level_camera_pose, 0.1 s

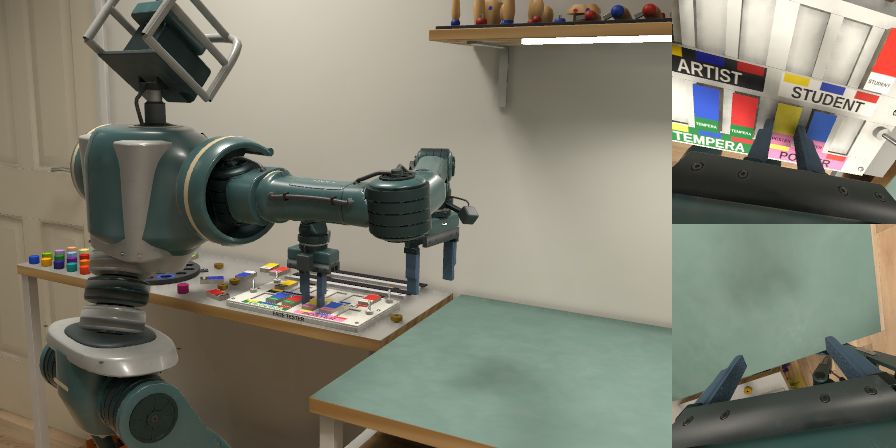R 176 351 1258, 1 100 0, -63 0 -77, 110. L -48 483 1552, 0 100 -1, 86 0 -51, 29. Base. Camera 514, 0 19 98, 100 -1 0
R544588564501600500437500423110 L488621638500600499586500449029 B500500500

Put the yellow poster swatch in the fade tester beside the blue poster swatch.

R544588565 L488621638500600500586500449044
